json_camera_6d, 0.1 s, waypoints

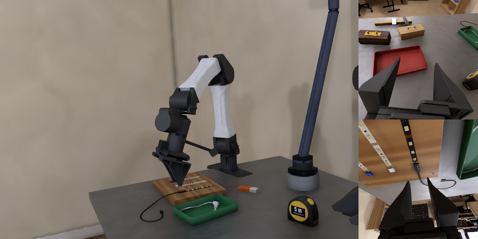R -3 192 1164, -27 96 3, 38 14 -91, 38. L 333 184 737, -86 50 3, -1 -7 100, 75. Camera 1280, -7 -98 -17
{"right": {"position": [-0.003, 0.192, 1.164], "rotation": [0.884, 0.232, 0.406, 0.383, 0.139, -0.913], "gripper": 0.038}, "left": {"position": [0.333, 0.184, 0.737], "rotation": [-0.503, -0.862, -0.067, -0.005, -0.074, 0.997], "gripper": 0.075}}

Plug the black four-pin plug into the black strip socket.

{"right": {"position": [-0.003, 0.145, 1.158], "rotation": [0.881, 0.247, 0.403, 0.381, 0.134, -0.915], "gripper": 0.045}, "left": {"position": [0.333, 0.184, 0.737], "rotation": [-0.503, -0.862, -0.067, -0.005, -0.074, 0.997], "gripper": 0.075}}
